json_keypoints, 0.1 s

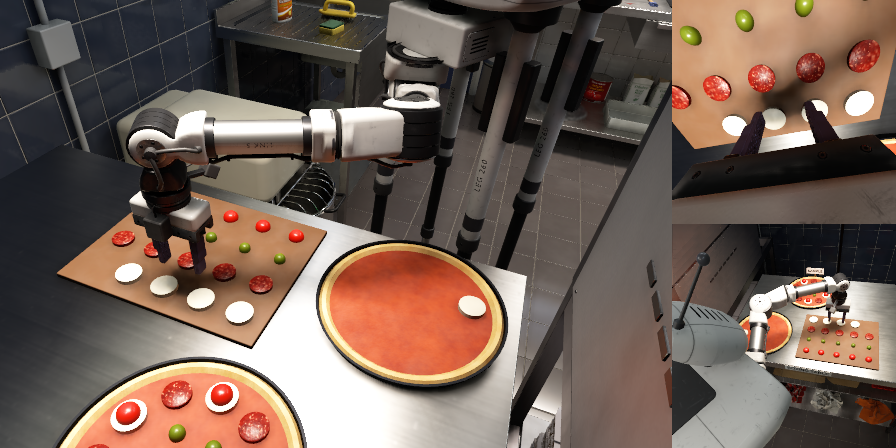R 824 53 63, 0 0 -100, -49 87 0, 57. Base. Camera 1020 640 614, -52 -58 -63, -76 64 4
{"arm": {"points": [824.4, 53.2, 183.3, 843.1, 19.7, 63.3, 805.4, 86.2, 63.2]}, "base": [0.0, 0.0, 0.000]}

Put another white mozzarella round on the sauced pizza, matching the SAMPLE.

{"arm": {"points": [863.4, 13.5, 178.1, 882.9, -20.0, 58.3, 845.2, 46.6, 58.0]}, "base": [-0.1, 0.0, 0.000]}
